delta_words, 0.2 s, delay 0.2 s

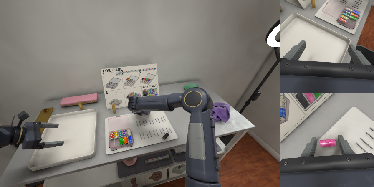R 34 613 597, 29 79 54, 89 0 -46, 54. L -389 500 335, 60 64 47, 62 0 -78, 110. Base. Camera 1415, 0 61 79, 100 0 0

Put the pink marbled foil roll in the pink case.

R left 1 down 1 tipaway 0 close 18 L right 0 B500500500
